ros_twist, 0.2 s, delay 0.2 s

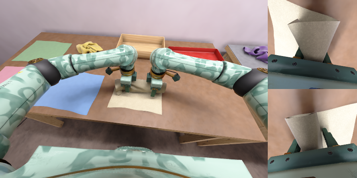R 464 -85 19, -7 0 -100, -100 7 7, 58. L 472 56 20, -7 1 -100, 100 -6 -8, 34. Base. Camera 169 4 479, 54 3 -84, 6 -100 0

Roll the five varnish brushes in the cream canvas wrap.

right_twist: {linear: {x: 0.003, y: 0.000, z: 0.002}, angular: {x: 0.00, y: 0.00, z: 0.00}}
right_gripper: {position: 0.052}
left_twist: {linear: {x: 0.000, y: 0.000, z: 0.000}, angular: {x: 0.00, y: 0.00, z: 0.00}}
left_gripper: {position: 0.032}
cmd_vel: {linear: {x: 0.000, y: 0.000}, angular: {z: 0.00}}
